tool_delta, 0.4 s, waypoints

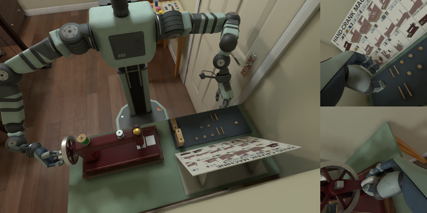R -423 721 193, 98 -4 19, 17 66 -73, 12, tips 13 26 104, 20 50 105, 6 50 105, -8 36 47. L 289 659 436, 1 100 -2, -39 2 92, 26, tips 13 -20 104, 20 -59 105, 5 -59 105, -8 -34 55. Base. Camera 849, 0 85 53, 100 0 0

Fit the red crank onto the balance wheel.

R500500500500500500509t500494500i499506500m500506500r500500500 L500500500500500500501t500500500i500499500m500500500r500500500 B500500500
